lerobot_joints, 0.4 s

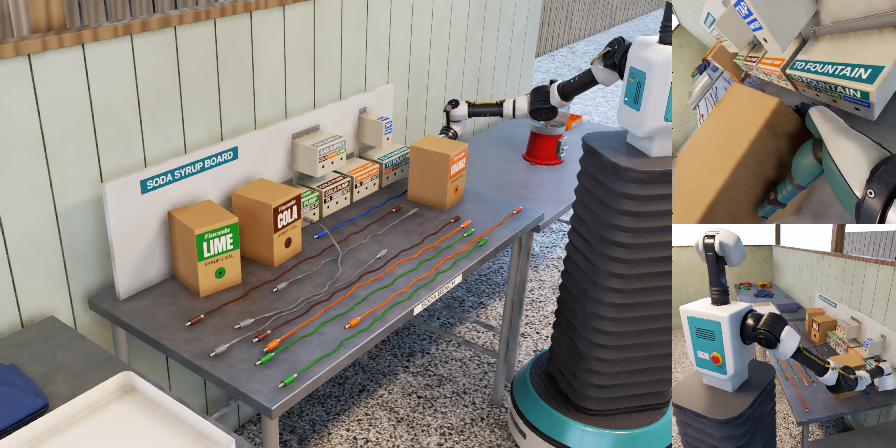R joints 23 44 50 102 -68 4, 492 -431 107, 10 92 -39, 93 -23 -30, 96, tips 14 -31 112, 21 123 113, 4 123 115, -12 123 111, -29 119 90. Torso joints 432. Base. Camera 1259 1843 1053, -16 -88 -44, -98 18 1
{"j1.pos": 23.0, "j2.pos": 44.2, "j3.pos": 50.4, "j4.pos": 101.6, "j5.pos": -68.5, "j6.pos": 4.0, "grip.pos": 100, "thumb_x.pos": 14.4, "thumb_y.pos": -31.1, "thumb_z.pos": 112.1, "index_x.pos": 20.9, "index_y.pos": 122.8, "index_z.pos": 113.2, "middle_x.pos": 4.1, "middle_y.pos": 122.6, "middle_z.pos": 114.8, "ring_x.pos": -12.3, "ring_y.pos": 123.2, "ring_z.pos": 111.0, "little_x.pos": -29.2, "little_y.pos": 119.4, "little_z.pos": 90.0, "t1.pos": 432.1, "forward.pos": 0.0, "left.pos": 0.0, "turn_left.pos": 0.0}

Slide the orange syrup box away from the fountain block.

{"j1.pos": 14.9, "j2.pos": 46.3, "j3.pos": 60.8, "j4.pos": 104.9, "j5.pos": -63.7, "j6.pos": 8.1, "grip.pos": 100, "thumb_x.pos": 15.4, "thumb_y.pos": -29.9, "thumb_z.pos": 112.4, "index_x.pos": 20.9, "index_y.pos": 122.4, "index_z.pos": 112.8, "middle_x.pos": 4.1, "middle_y.pos": 123.3, "middle_z.pos": 115.0, "ring_x.pos": -12.4, "ring_y.pos": 123.2, "ring_z.pos": 111.1, "little_x.pos": -29.1, "little_y.pos": 119.6, "little_z.pos": 90.4, "t1.pos": 432.2, "forward.pos": -0.1, "left.pos": 0.0, "turn_left.pos": 0.0}
